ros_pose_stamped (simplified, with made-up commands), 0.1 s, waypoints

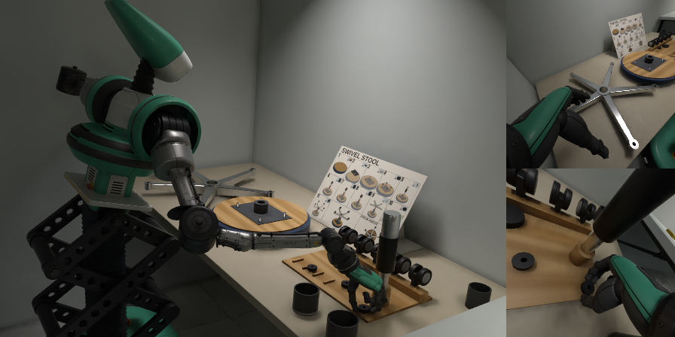R 458 -640 23, 2 -1 -100, 86 -51 2, 27, tips 15 25 125, 23 67 125, 6 67 125, -10 40 66, -22 39 59. L 371 524 229, -15 -46 -88, -96 29 0, 96, tips 15 12 123, 21 -106 124, 4 -106 125, -12 -107 122, -28 -104 102. Base. Camera -478 -1505 761, 52 80 -29, 84 -53 5
right_pose: {position: {x: 0.4583, y: -0.6403, z: 0.0235}, orientation: {x: 0.869, y: 0.495, z: 0.007, w: 0.007}}
right_gripper: {position: 0.0274}
right_thumb: {thumb_x: 0.0148, thumb_y: 0.0246, thumb_z: 0.1246}
right_index: {index_x: 0.0233, index_y: 0.0670, index_z: 0.1254}
right_middle: {middle_x: 0.0062, middle_y: 0.0670, middle_z: 0.1254}
right_ring: {ring_x: -0.0100, ring_y: 0.0400, ring_z: 0.0657}
right_little: {little_x: -0.0216, little_y: 0.0393, little_z: 0.0594}
left_pose: {position: {x: 0.3708, y: 0.5239, z: 0.2292}, orientation: {x: 0.576, y: -0.779, z: 0.147, w: 0.202}}
left_gripper: {position: 0.0960}
left_thumb: {thumb_x: 0.0151, thumb_y: 0.0120, thumb_z: 0.1231}
left_index: {index_x: 0.0211, index_y: -0.1057, index_z: 0.1242}
left_middle: {middle_x: 0.0040, middle_y: -0.1062, middle_z: 0.1253}
left_ring: {ring_x: -0.0125, ring_y: -0.1069, ring_z: 0.1216}
left_little: {little_x: -0.0281, little_y: -0.1044, little_z: 0.1022}
base: {forward: 0.0000, left: 0.0000, turn_left: 0.000}

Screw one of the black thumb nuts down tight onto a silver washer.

right_pose: {position: {x: 0.4583, y: -0.6406, z: 0.0241}, orientation: {x: 0.867, y: 0.499, z: 0.005, w: 0.003}}
right_gripper: {position: 0.0224}
right_thumb: {thumb_x: 0.0149, thumb_y: 0.0236, thumb_z: 0.1241}
right_index: {index_x: 0.0233, index_y: 0.0600, index_z: 0.1255}
right_middle: {middle_x: 0.0063, middle_y: 0.0603, middle_z: 0.1254}
right_little: {little_x: -0.0215, little_y: 0.0393, little_z: 0.0595}
left_pose: {position: {x: 0.3709, y: 0.5234, z: 0.2299}, orientation: {x: 0.578, y: -0.779, z: 0.143, w: 0.199}}
base: {forward: -0.0001, left: 0.0002, turn_left: 0.000}
